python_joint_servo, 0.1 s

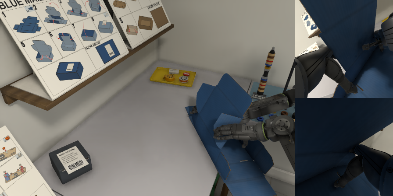R joints 17 34 -55 93 -33 -50 98, 536 -165 795, 48 10 -87, 86 -25 44, 81, tips 6 -6 103, 18 92 103, 5 89 105, -9 105 93, -24 90 85. L joints -14 2 -52 119 -57 -74 66, 353 -17 882, 38 -7 -92, -89 -29 -34, 81, tips 12 17 100, 17 -102 97, 4 -95 102, -10 -96 99, -23 -89 85. Torso joints 784. Base. Camera 214 721 1507, 48 -69 -54, -82 -57 0
right.servo_j([0.294, 0.585, -0.955, 1.621, -0.584, -0.865, 1.716])
right.gripper.move(0.081)
right.move_thumb(0.006, -0.006, 0.103)
right.move_index(0.018, 0.092, 0.103)
right.move_middle(0.005, 0.089, 0.105)
right.move_ring(-0.009, 0.105, 0.093)
right.move_little(-0.024, 0.090, 0.085)
left.servo_j([-0.247, 0.029, -0.911, 2.084, -1.002, -1.291, 1.160])
left.gripper.move(0.081)
left.move_thumb(0.012, 0.017, 0.100)
left.move_index(0.017, -0.102, 0.097)
left.move_middle(0.004, -0.095, 0.102)
left.move_ring(-0.010, -0.096, 0.099)
left.move_little(-0.023, -0.089, 0.085)
torso.move(0.784)
base.move(0.000, 0.000, 0.000)

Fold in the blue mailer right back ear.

right.servo_j([0.291, 0.560, -0.957, 1.581, -0.617, -0.861, 1.737])
right.move_thumb(0.012, -0.013, 0.101)
right.move_index(0.017, 0.089, 0.104)
right.move_middle(0.003, 0.088, 0.105)
right.move_ring(-0.010, 0.104, 0.094)
left.servo_j([-0.373, 0.165, -0.991, 2.172, -1.166, -1.174, 1.219])
left.move_index(0.018, -0.098, 0.100)
left.move_middle(0.004, -0.096, 0.102)
left.move_little(-0.024, -0.092, 0.083)
